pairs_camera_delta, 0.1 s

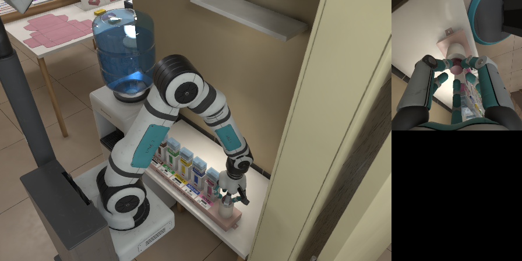R 122 247 1268, -9 66 74, -83 -46 31, 39, tips 0 -27 147, 26 -9 146, 17 23 147, -16 22 146, -26 -9 147. Base. Camera 1185, 3 -74 -68

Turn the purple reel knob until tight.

position x=+0 y=+3 z=+3 rotation rx=+1.2 ry=-17.4 rz=-19.9 grip=-1 thumb thumb_x=+0 thumb_y=+1 thumb_z=+0 index index_x=-1 index_y=+0 index_z=+0 middle middle_x=+0 middle_y=+0 middle_z=+0 ring ring_x=+1 ring_y=-1 ring_z=+0 little little_x=+1 little_y=+0 little_z=+0
